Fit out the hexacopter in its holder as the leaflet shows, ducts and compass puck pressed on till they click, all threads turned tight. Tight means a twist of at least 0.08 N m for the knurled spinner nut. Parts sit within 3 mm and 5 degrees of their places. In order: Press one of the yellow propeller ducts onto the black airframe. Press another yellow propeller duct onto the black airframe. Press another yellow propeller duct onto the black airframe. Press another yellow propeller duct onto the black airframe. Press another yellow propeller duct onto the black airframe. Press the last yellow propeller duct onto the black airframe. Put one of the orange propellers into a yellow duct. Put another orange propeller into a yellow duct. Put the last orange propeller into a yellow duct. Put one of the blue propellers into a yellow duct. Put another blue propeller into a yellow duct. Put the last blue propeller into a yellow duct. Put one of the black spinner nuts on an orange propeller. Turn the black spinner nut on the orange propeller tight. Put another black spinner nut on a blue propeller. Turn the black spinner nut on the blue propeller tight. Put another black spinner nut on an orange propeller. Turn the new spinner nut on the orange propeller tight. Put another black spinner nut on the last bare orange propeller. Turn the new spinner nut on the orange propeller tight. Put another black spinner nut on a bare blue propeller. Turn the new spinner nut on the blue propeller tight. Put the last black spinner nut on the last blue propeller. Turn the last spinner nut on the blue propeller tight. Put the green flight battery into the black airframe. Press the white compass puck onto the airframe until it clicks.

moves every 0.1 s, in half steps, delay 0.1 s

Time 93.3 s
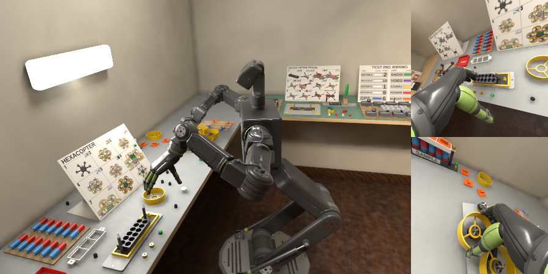C523 R460674658495600499436497577095t515492624i521604625m504600626r488598621l473597606e518617705 L451641486500600501596500528096t515512623i521394624m504394625r487393622l472396602e530621447

R500504500
R500510500
R502514500t503529503i497486503
R502514502
R500514502
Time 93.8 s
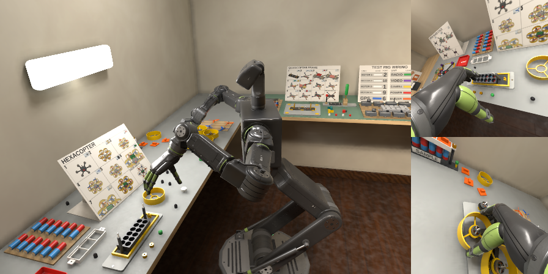C523 R460676658495600499436497577095t515492624i521604625m504600626r488598621l473597606e517618705 L451641486500600501596500528096t515512623i521394624m504394625r487393622l472396602e530621447

R502518500
R502524500
R502530502
R502534502t501530503i501485504m501492500
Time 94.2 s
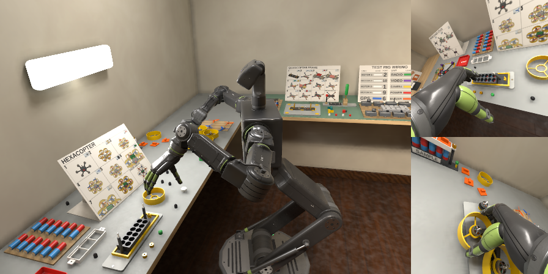C523 R460677658493600499437496577095t515492624i520604624m503600625r488598621l473597606e517619705 L452640486500600501596500528096t515512623i521394624m504394625r487393622l472396602e530620447

R502538500
hold
hold
hold
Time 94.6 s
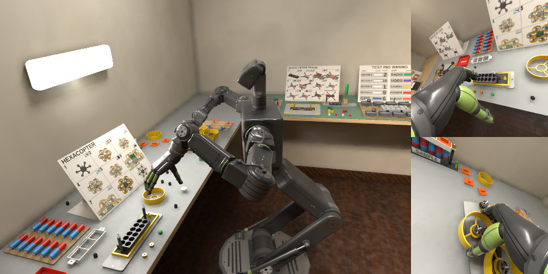C523 R460677658492600500437495577095t515493624i521605624m503601625r488598621l473597606e517619705 L452640486500600501596500528096t515512623i521394624m504394625r487393622l472396602e529620447

R501518504
R501506504t501522503i500488503m501493501l500501500e502490500
R500504502t500507501i500496501m500498500e500490500
Rt499499500i500501500m500501500r500501500
